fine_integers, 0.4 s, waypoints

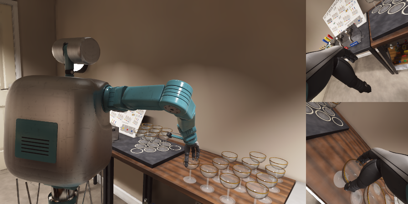R 237 -551 103, 0 0 -100, 93 -38 0, 75, tips 15 4 125, 21 93 126, 4 95 125. L 347 115 91, 0 0 -100, -100 0 0, 88, tips 15 5 124, 21 -98 125, 4 -98 125. Base. Camera -773 -573 555, 96 22 -16, 23 -97 4
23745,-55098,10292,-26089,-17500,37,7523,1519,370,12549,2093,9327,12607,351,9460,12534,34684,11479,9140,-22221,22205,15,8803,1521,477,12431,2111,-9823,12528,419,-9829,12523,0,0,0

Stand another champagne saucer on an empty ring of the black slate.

25603,-54520,11691,-26091,-17499,35,6023,1603,2673,12450,2021,7602,12612,376,8528,12523,34684,11482,9144,-22220,22205,14,8806,1535,503,12425,2099,-9831,12482,421,-9850,12522,5,-11,0
